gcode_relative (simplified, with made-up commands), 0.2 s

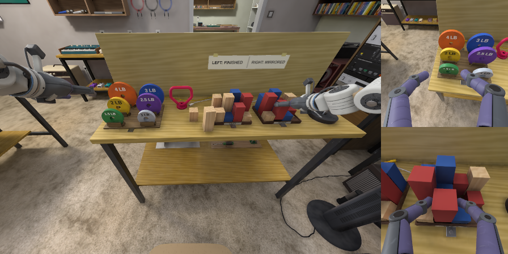R 645 -428 95, 82 2 -58, 3 -100 0, 41, tips 0 -29 146, 0 29 146. L 502 352 220, 79 14 -59, 18 -98 0, 60, tips 0 39 146, 0 -37 147. Base. Head 0 41. Camera 121 -1 422, 75 0 -66, 0 -100 0

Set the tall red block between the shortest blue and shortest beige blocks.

T1 G91 G1 X-1.0 Y0.6 Z13.2 A0.0 B0.0 C0.0 S45.2
T1 M100 (thumb) 0.0 -0.9 0.1
T2 G91 G1 X0.0 Y0.0 Z0.0 A0.0 B0.0 C0.0 S60.0
